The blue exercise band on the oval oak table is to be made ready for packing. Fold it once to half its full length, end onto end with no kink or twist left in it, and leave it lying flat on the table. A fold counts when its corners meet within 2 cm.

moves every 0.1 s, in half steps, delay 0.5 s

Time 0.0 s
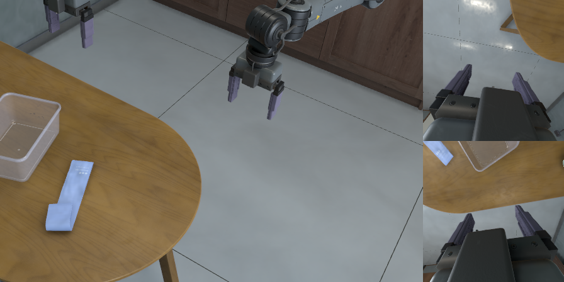C543 R432686536500600500414500551094e488639606 L542702502500600500414500551094e609648564

hold
B500499503
B501498511
B502496523
B502494535
B503493545
B503491554
B504490562
B505488568
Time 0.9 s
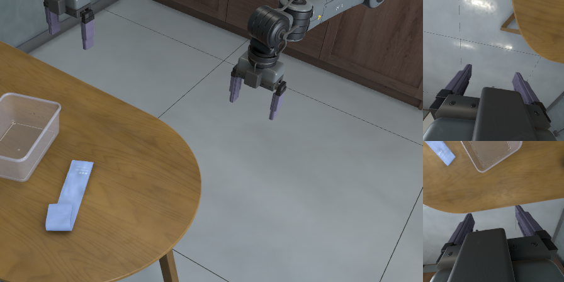C543 R433686533500600500413500549094e488639605 L544702502500600500413500549094e609648565

B505488572
B505487576
B505487577
B506487577
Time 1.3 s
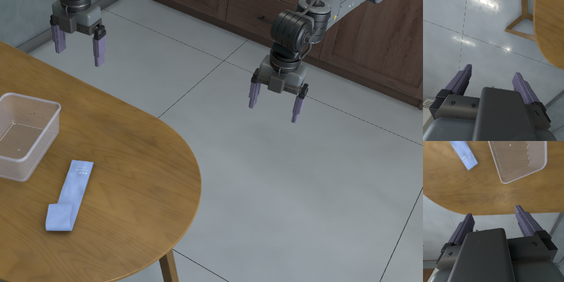C543 R443686514500600500407500536094e487639595 L558701500500600500407500536094e612648571

B506488574
B505488570
B504489565
B504491558
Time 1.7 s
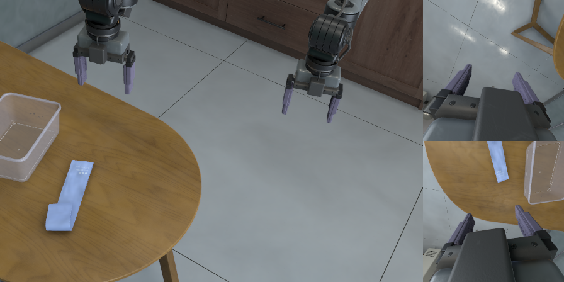C543 R463686488500600500401500514094e487639577 L578701500500600500401500514094e615648581

B503492549
B502493539
B502495528
B501497517
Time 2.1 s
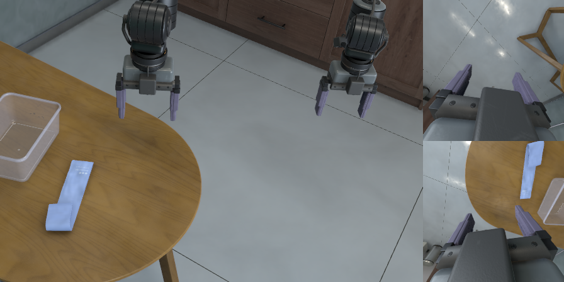C543 R488686468500600500400500492094e492639560 L597701505500600500400500492094e615648592

hold
hold
hold
hold
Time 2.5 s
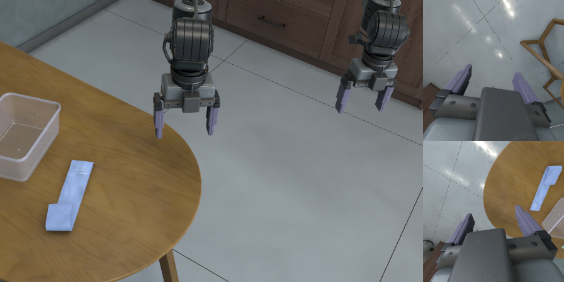C543 R505686458500600500402500478094e497639549 L609701510500600500402500478094e614648600

hold
hold
R500502500 L500502500
R500508500e500508500 L500508500e500508500
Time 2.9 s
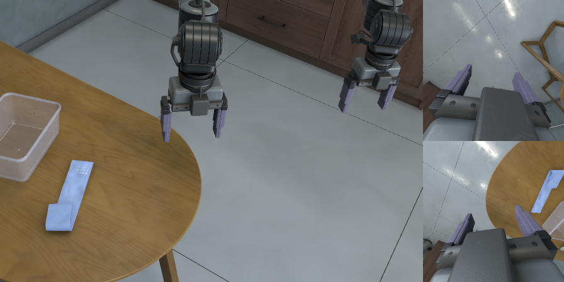C543 R508686457500600500403500476094e499639547 L610702511500600500403500476094e614648602

R500522500e500522500 L500522500e500522500
R500536500e500536500 L500536500e500536500
R500548500e500542500 L500546500e500542500
R500552500e500542500 L500552500e500542500
R500546500e499540502 L500546500e500540500
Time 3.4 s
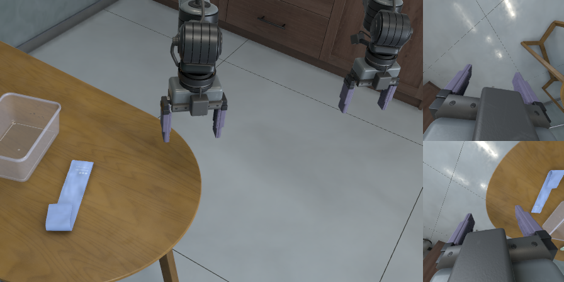C543 R508687457500600500403500476094e499639547 L610702511500600500403500476094e614648601

R500540500e500540500 L500540500e500540500
R500536500e500540500 L500538500e500540500
R500536500e500540500 L500538500e500540500
R500538500e500540500 L500538500e500540500
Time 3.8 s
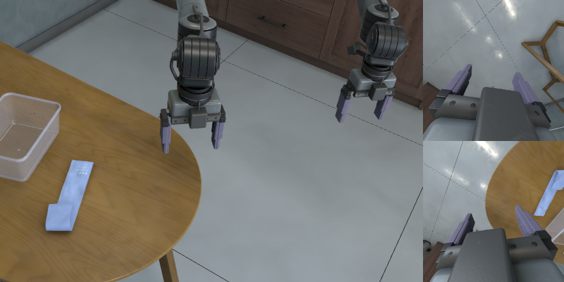C543 R508696457500600500403500476094e499646547 L610711511500600500403500476094e614654601

R500542500e500540500 L500540500e500540500
R500540500e500540500 L500540500e500540500
R500536500e500540500 L500536500e500540500
R500526500e500540500 L500528500e500540500
